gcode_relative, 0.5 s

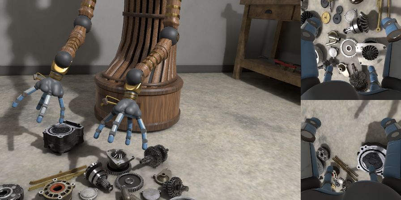R 690 -162 208, 41 -21 -89, -66 61 -44, 195, tips 0 -110 179, 109 0 179, 0 109 179, -109 0 179. L 658 279 176, 49 7 -87, 17 -98 2, 195, tips 0 110 179, 110 0 179, 0 -110 179, -110 0 179. Camera 1484 804 705, -85 -41 -33, -45 89 6

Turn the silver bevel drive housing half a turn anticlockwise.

T1 G91 G1 X0.3 Y0.3 Z0.2
T2 G91 G1 X23.8 Y16.2 Z-3.9
